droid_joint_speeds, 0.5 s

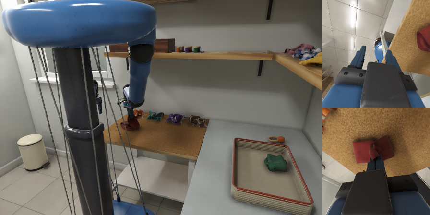R joints -38 29 65 -1 -96 61, 493 101 866, -2 -4 -100, -40 -92 4, 7. L joints 23 3 109 0 -113 -18, 416 360 907, 0 0 -100, 10 -99 0, 60. Torso joints 737. Base. Camera -753 -609 1460, 88 32 -35, 34 -94 -2

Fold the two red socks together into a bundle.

[-0.05, 0.20, -0.52, -0.02, 0.27, 0.17, 0.92, 0.00, 0.00, 0.00, 0.00, 0.00, 0.00, 0.36, 0.000, 0.000, 0.000, 0.000]
